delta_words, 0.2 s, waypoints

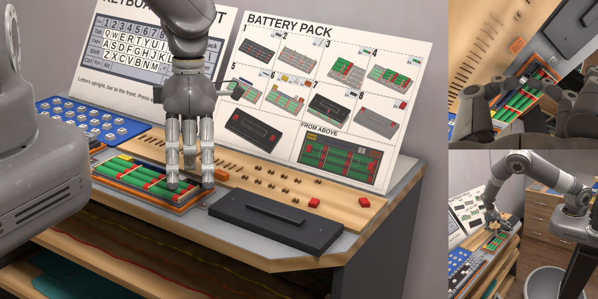R -56 542 1057, 1 99 -12, 6 -12 -99, 13, tips 0 -19 158, 30 120 161, 0 17 160, -30 120 161. Base. Camera 589, 1 43 90, 100 -2 0

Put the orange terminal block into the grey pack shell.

R right 10 up 1 away 3 ccw 25 open 1t500500500i500504497m500501500r500503498 B500500500
